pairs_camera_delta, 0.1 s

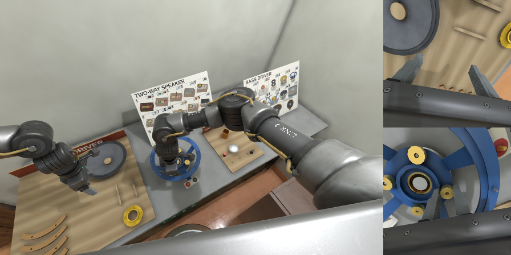R -85 194 725, 0 61 79, 19 78 -60, 24. L -402 216 631, 0 61 79, 55 66 -51, 88. Base. Camera 763, 0 -61 -79

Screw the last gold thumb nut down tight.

R: position x=+0 y=+0 z=+0 rotation rx=-0.1 ry=+18.6 rz=+23.6 grip=-24 | L: position x=+0 y=+0 z=+0 rotation rx=+0.0 ry=-0.1 rz=+0.0 | base forward=+0 left=+0 turn_left=+0.0
